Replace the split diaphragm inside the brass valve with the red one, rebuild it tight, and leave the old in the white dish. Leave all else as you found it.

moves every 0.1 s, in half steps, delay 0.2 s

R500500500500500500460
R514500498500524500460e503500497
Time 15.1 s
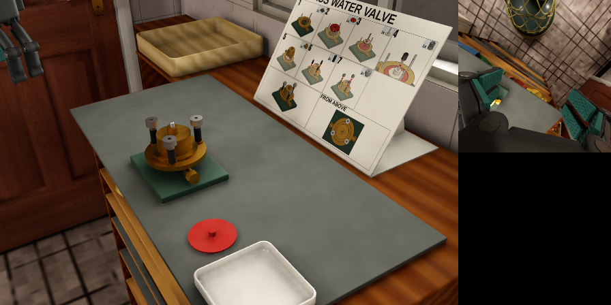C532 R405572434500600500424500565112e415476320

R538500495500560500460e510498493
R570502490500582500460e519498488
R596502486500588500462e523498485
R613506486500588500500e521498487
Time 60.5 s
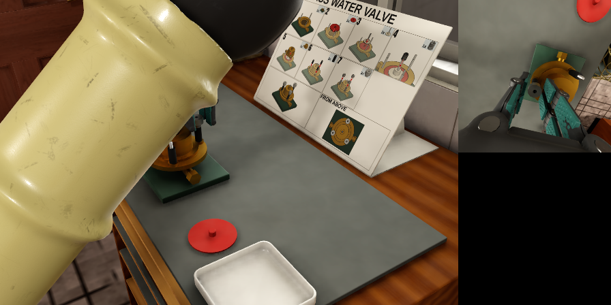C532 R482603444500600500408500461030e499515328

R498498501500610500500e441454511
R498498501500612500500
R500500500500612500500
R498500501500610500500e430460516
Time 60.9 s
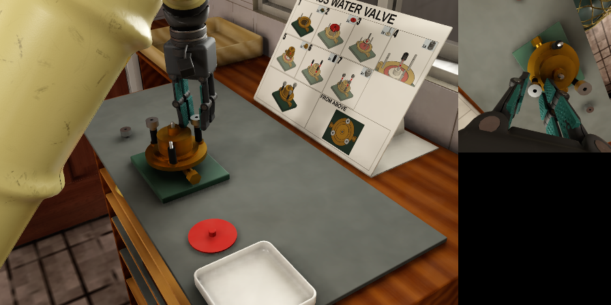C532 R481602444500600500409500542030e486505330

R498498501500608500500
R500500500500610500500
R498498501500610500500e417470524
R496498501500610500500
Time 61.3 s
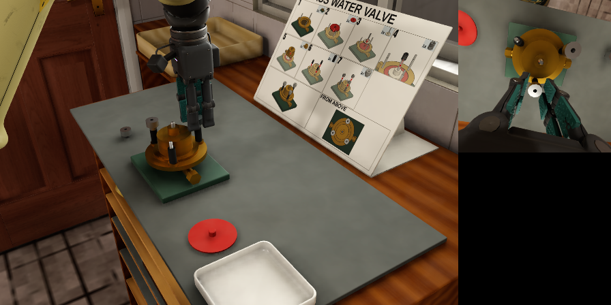C532 R482603444500600500470500595030e471496334

R500500500500610500500
R500500500500610500500e413484532
R498500501500610500500
R500500500500610500500e413494536
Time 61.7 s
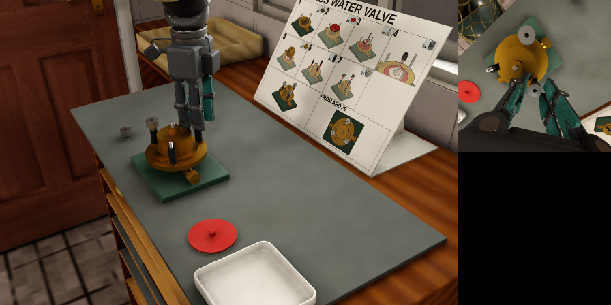C532 R482603444500600500550501586030e452491341

R500500500500610500500
R500500500499602498481
R498500501499564498500e449506523
R498500501500524500500
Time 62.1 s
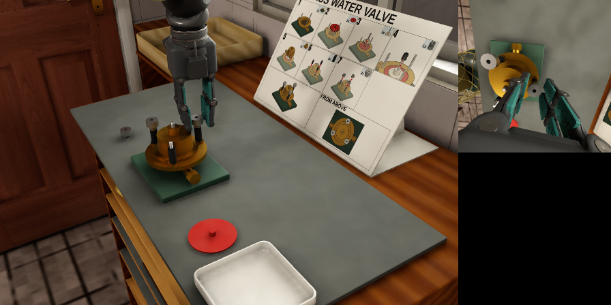C532 R482602444499600500598501521030e433489349

hold
hold
hold
hold
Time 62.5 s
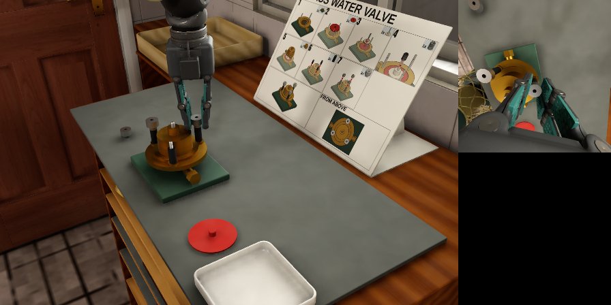C532 R482603444500600500600500501020e426490352

R500500500500452500500
R500500500500406500500
R500498500500390500500e589496457
R500498500500390500500
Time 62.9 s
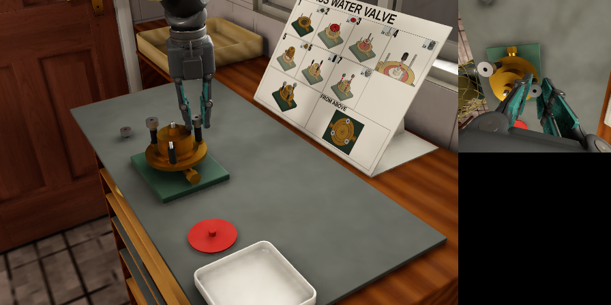C532 R482603444500600500597500525020e429490350

R500498500501388502500
R500498500501388502500e597514461
R500498500501390502500
R500498500501390502500e596524465
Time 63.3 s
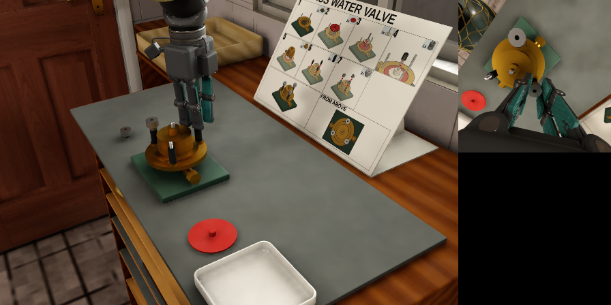C532 R482603444501600500546500589020e447490342

R500498500501390502500
R500498500501390502500e590534473
R500498500500390500500
R502498499500390500500e581544478
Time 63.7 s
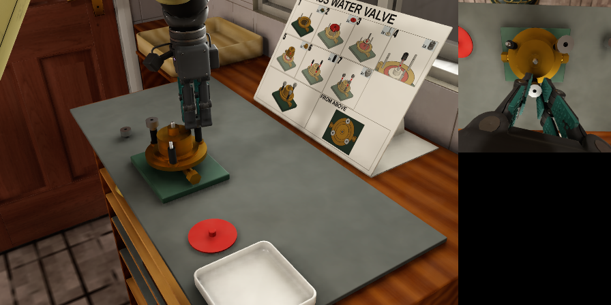C532 R481603444500600500465500594020e467495335

R502498499500390500500
R501498498498390501500e573548485
R501498498498390501500
R501498498500390500500
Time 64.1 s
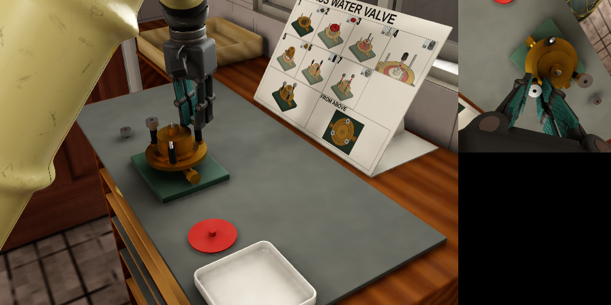C532 R481603444501600500407500538020e483503331

R501498498500390500500e558550491
R501498498500390500500
R501498498500390500500e549550496
R501498498500388500500
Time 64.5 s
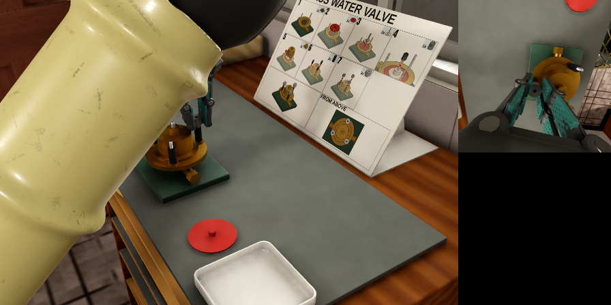C532 R481603444500600500410500457020e497514328

R501498498500388500500e539546499
R501498498499390498500e538546501
R501498498499390498500
R501498498500390500500e530542502
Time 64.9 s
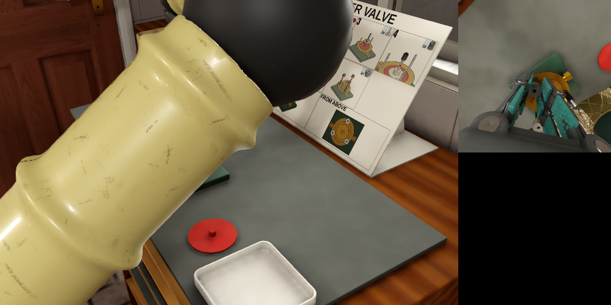C532 R481603444500600500472500404020e506524328

R501498498500392500500
R501498498500404500515e523536501
R501498498500474500510
R501498498500556500500e489480497
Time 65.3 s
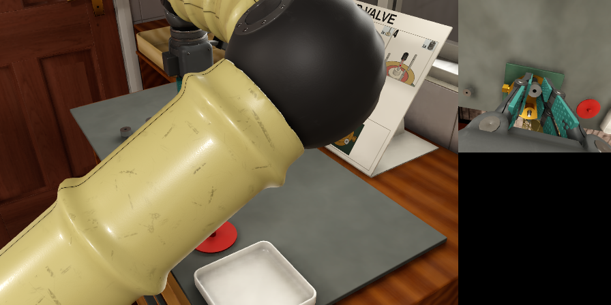C532 R481603444500600500550500414020e513533328

R496500499500598500500
R496500501500610500500e470458498
R498500501500612500500
R498498501498610501500e465458502
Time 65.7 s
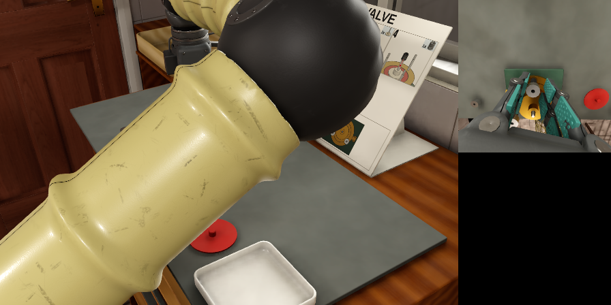C532 R482602444500600500513500401030e512531328

R498498501500610500500
R498500501500610500500e461454501
R500498500500610500500
R500498500500610500500e455454503
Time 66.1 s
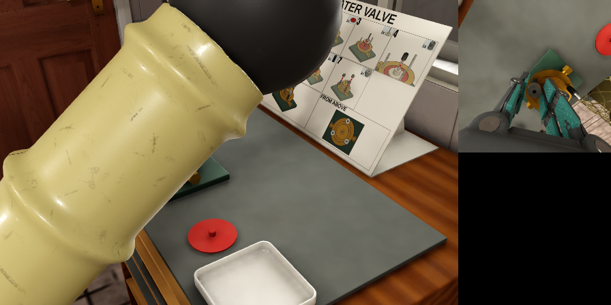C532 R482603444500600500435500424030e504522328

R498498501500610500500
R498500501500610500500e446454508
R498498501500610500500
R498498501500610500500e436456510
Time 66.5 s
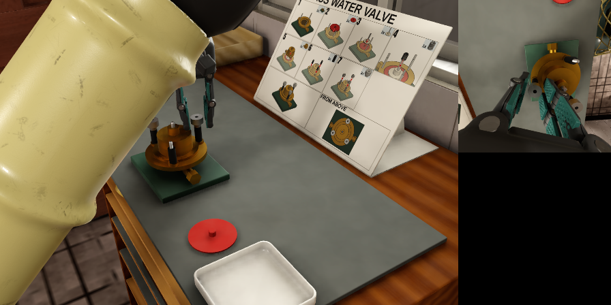C532 R482602444500600500400500497030e494511329

R500498500500610500500
R500500500500610500500e430458516
R498500501500610500500
R498500501500610500500e423464521
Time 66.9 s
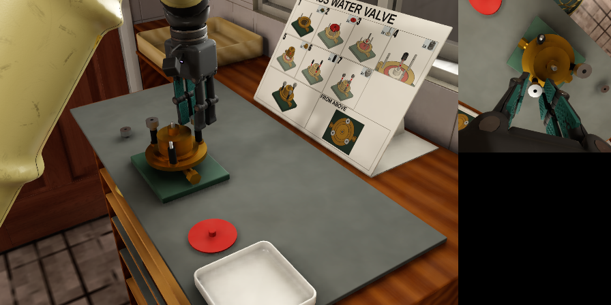C532 R482602444500600500431500572030e481502331

R500498500500610500500
R500498500500610500500
R498498501500610500500e415476529
R498500501500610500500
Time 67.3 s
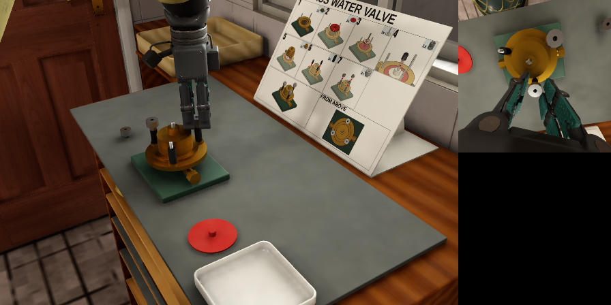C532 R482602444500600500507500600030e464494336

R500502500500610500500e414486534
R500500500500610500500
R498500501500610500500
R498500501500606500481e413504538
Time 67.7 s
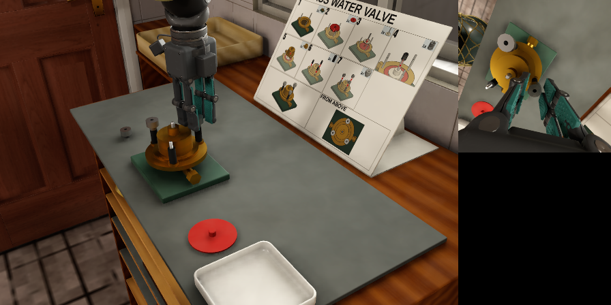C532 R482602444499600500578500562030e445490343

R500500500500572500500
R502500499499530498500
hold
R500500500500500500500
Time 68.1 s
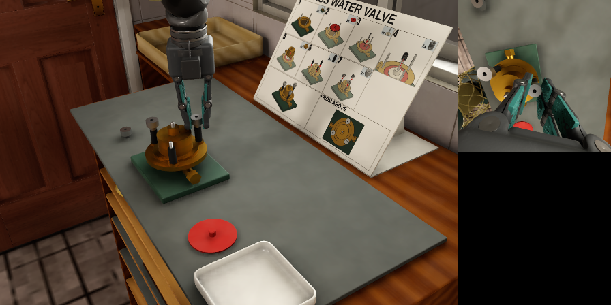C532 R482602444499600500600501503020e428490351

hold
hold
hold
hold
R500500500500454500500
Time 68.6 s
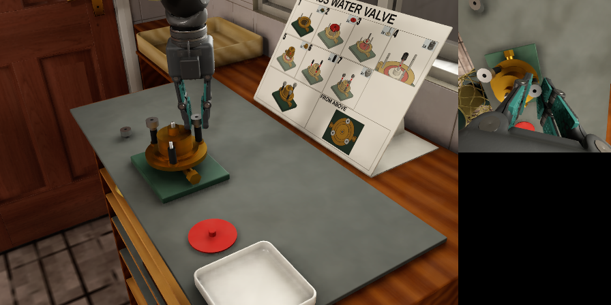C532 R482602444500600500600500502020e427490351

R500498500499408498500e575494463
R500498500500390500500
R500498500500388500500
R500498500500388500500e594508460
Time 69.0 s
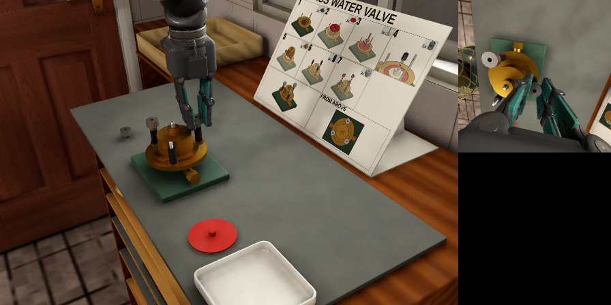C532 R482602444501600499590500544020e435489348

R500498500501390502500
R500498500501390502500
R500498500501390502500e593526469
R500498500500390500500
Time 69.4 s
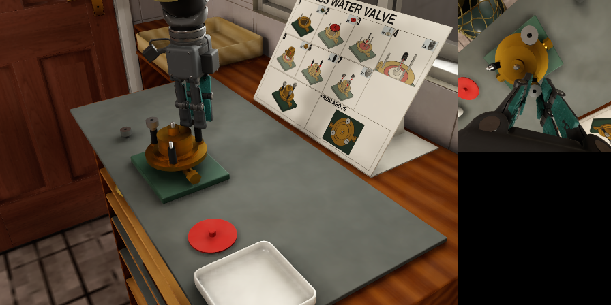C532 R482602444501600500527500596020e454491340

R502498499500390500500e590538473
R502498499498390501500
R502498499498390501500
R502498499500390500500e575544484
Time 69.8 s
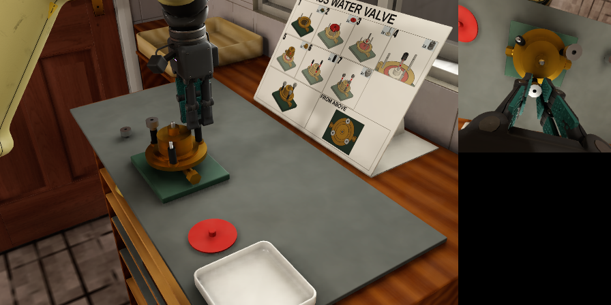C532 R481602444501600500447500585020e473497333

R502498499500390500500
R502498499500390500500e565548487
R502498499500390500500
R502498499500388500500e556550492
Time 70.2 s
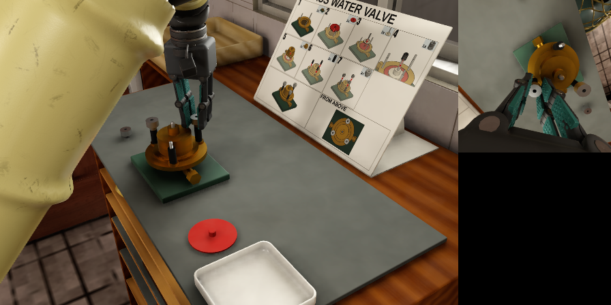C532 R481602444500600500402500518020e488506330

R501498498500388500500
R501498498500390500500e549548496
R501498498499390498500
R501498498499390498500e539548499
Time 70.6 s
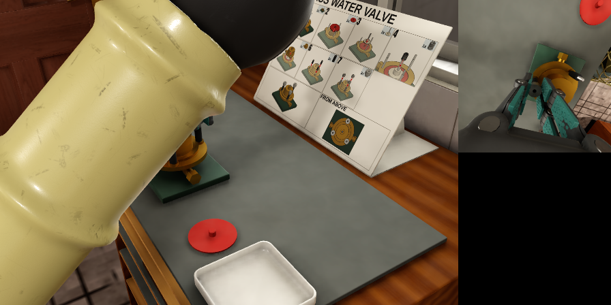C532 R481602444500600500421500439020e500517328

R501498498500390500500
R501498498500390500500e534544501
R501498498500404500515
R501498498500482500510e506508498
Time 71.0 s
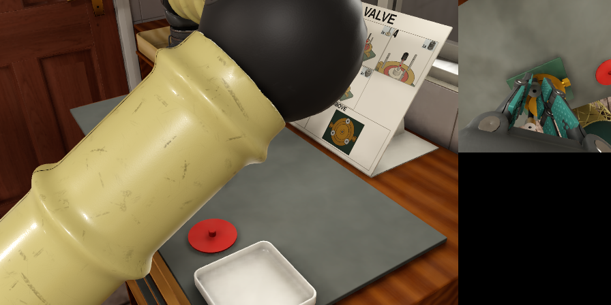C532 R481602444500600500492500400020e509527328

R501498498500564500500
R496498499500602500500e470460498
R496498501500610500500
R499500502500612500500e463454501
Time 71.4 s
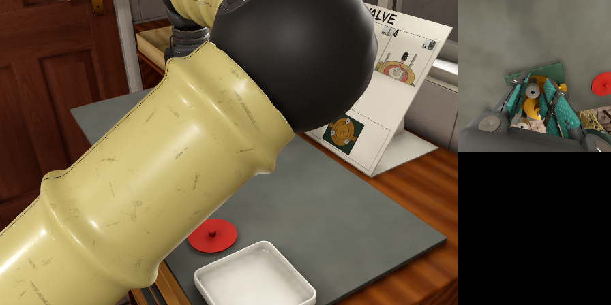C532 R482602443500600500488500401030e510529328

R500498500500612500500
R498500501500610500500e457454504
R498498501500610500500
R498500501500610500500e450454506
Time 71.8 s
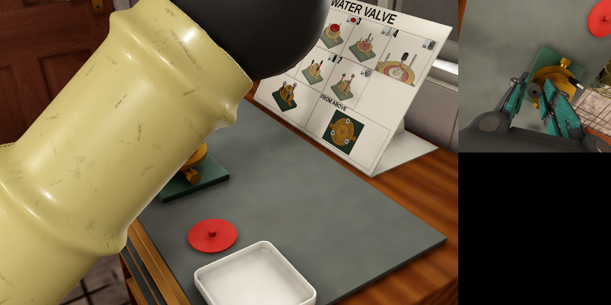C532 R482602444500600500418500443030e502519328

R498498501500610500500
R500498500500610500500
R500498500500610500500e438456510
R498500501500610500500
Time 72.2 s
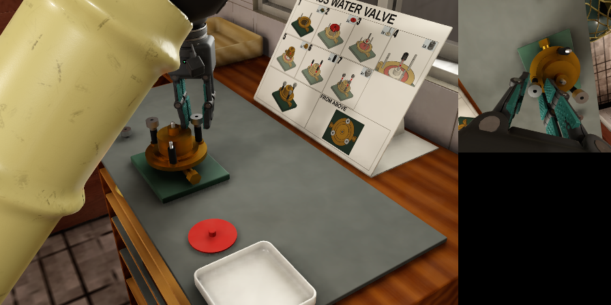C532 R482602444500600500402500522030e491509329

R500500500500612500500e432460516
R498498501500610500500
R498498501500610500500
R498500501500610500500e419466524
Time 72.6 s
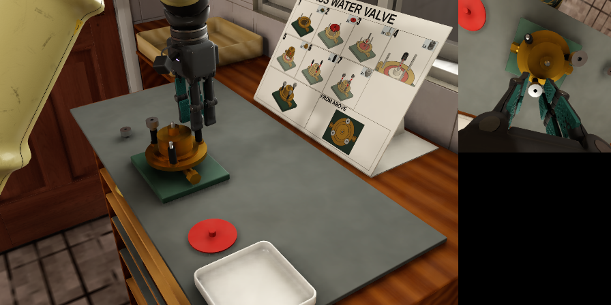C532 R482602444500600500451500587030e477500332

R498500501500610500500
R500500500500610500500
R500500500500610500500e413482530
R498498501502610499500
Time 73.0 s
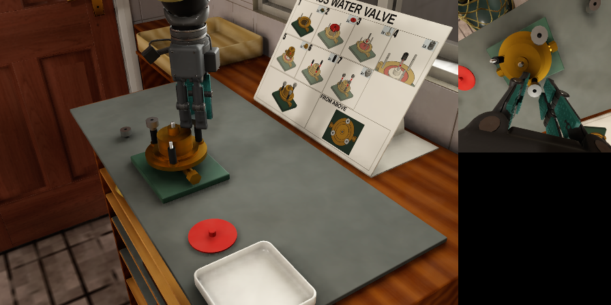C532 R482602444500600500531501595030e459492338

R500500500500610500500e412492534
R500500500500610500500
R498500501500602500481
R498498501500564500500
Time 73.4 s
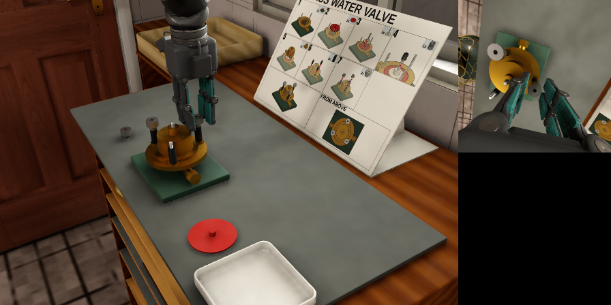C532 R482602444500600500592500540030e440489345

R500500500500524500500e485502506
hold
hold
hold
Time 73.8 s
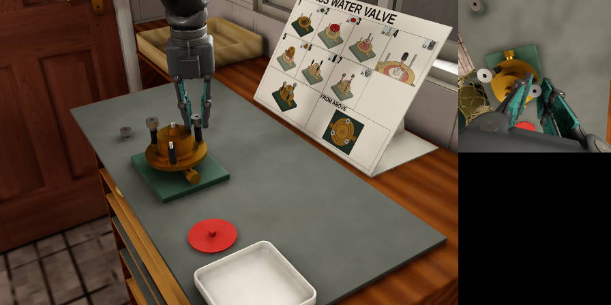C532 R482602444500600500600500501020e428490350

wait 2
R500498500500454500500
R500496500499408498500e573494466
R500496500500390500500
R500496500500390500500
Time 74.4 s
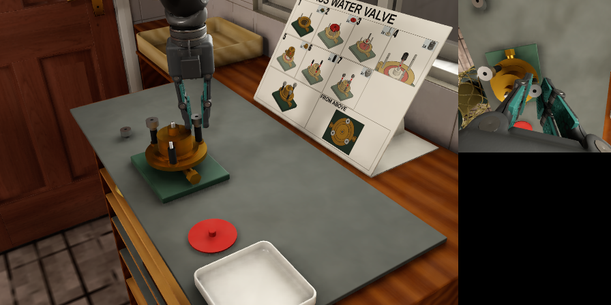C532 R482602444500600500599500515020e431489349

R500496500500390500500e593510460
R500494500501390502500
R500494500501390502500e594522464
R500494500500390500500
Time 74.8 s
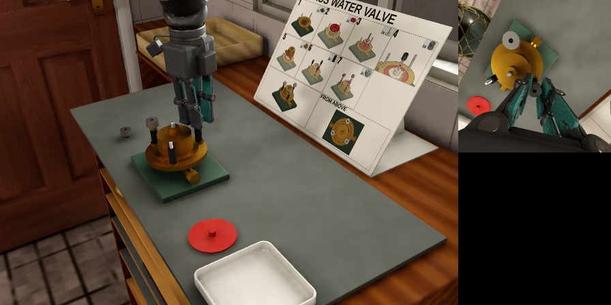C532 R482602444501600500556500583020e450490341

R500494500500390500500e589532470
R502494499500390500500
R502494499501392502500
R502494499500392500500e577542479
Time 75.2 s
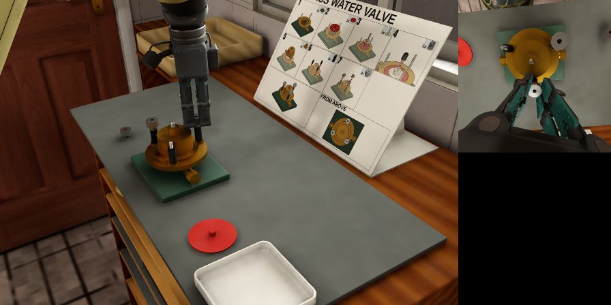C532 R481602444501600500476500597020e469496334

R502494499500390500500
R502494499500390500500
R502492499500390500500e563546488
R502492499500390500500e564550490
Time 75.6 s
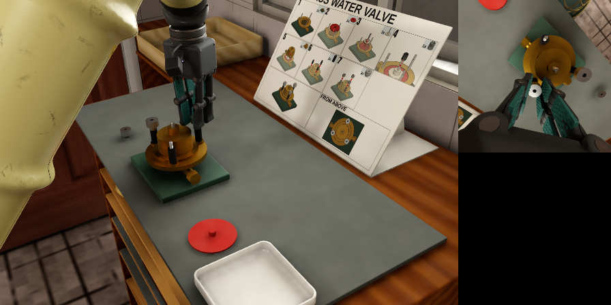C532 R481602444500600500413500548020e485504330

R501492498500390500500e556548492
R501492498500390500500e550546494
R501492498500390500500e544546495
R501492498500392500500e541546496
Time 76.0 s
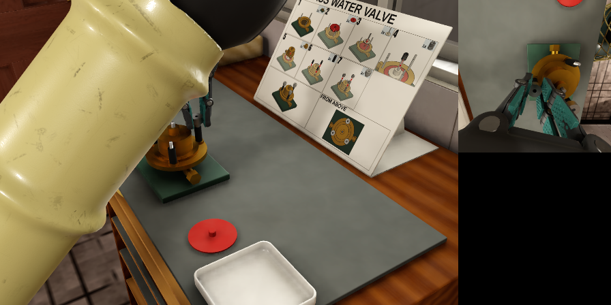C532 R481602444500600500405500468020e498515328

R501492498500392500500e537544498
R501492498500390500500e534542501
R501492498500390500500e532542501
R501492498500390500500e528540502
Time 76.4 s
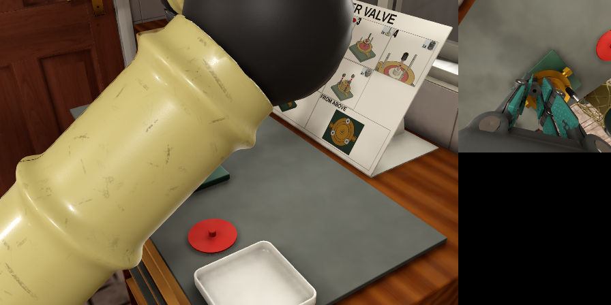C532 R481602444500600500459500409020e507525328

R501492498500390500500e526538503
R501492498500390500500e523538501
R501492498502392499500e521536502
R501492498502394499500e520534503
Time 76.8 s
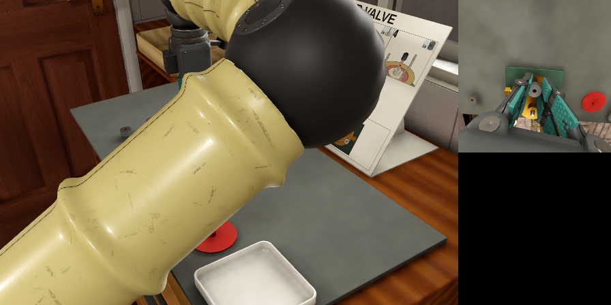C532 R481602444500600500540500408020e514534328

R499498498499396498500e517534508
R499502498498398499500
R499502498498430499500
R499502498499472498500
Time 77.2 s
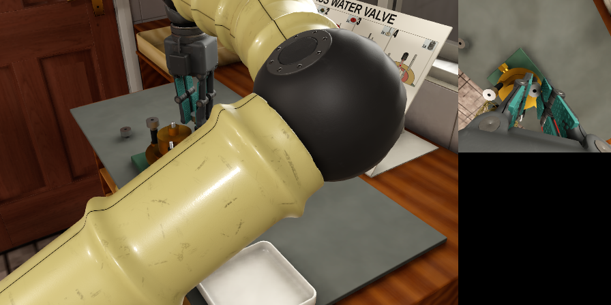C532 R482601444500600501593500464020e518542329

hold
R499502498498500501500
hold
hold
